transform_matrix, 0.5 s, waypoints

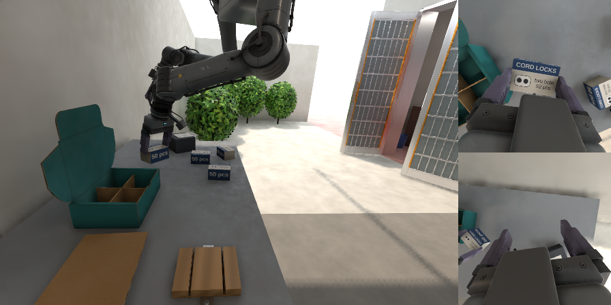R 374 -227 275, 52 3 -85, 5 -100 0, 94. L 361 43 118, 19 -25 -95, -80 -60 0, 83. Base. Camera 360 835 362, -32 -89 -32, -94 33 5
right matrix: 0.850 0.050 0.525 0.374 0.041 -0.999 0.029 -0.227 0.526 -0.003 -0.851 0.275; gripper: 0.094
left matrix: 0.572 -0.798 0.188 0.361 -0.758 -0.602 -0.252 0.043 0.315 0.002 -0.949 0.118; gripper: 0.083
base: 0.000 0.000 0.000

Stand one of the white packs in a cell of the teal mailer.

right matrix: 0.850 0.050 0.525 0.374 0.041 -0.999 0.028 -0.228 0.526 -0.002 -0.851 0.275
left matrix: 0.718 -0.657 0.231 0.358 -0.622 -0.754 -0.210 0.121 0.312 0.007 -0.950 0.172; gripper: 0.081
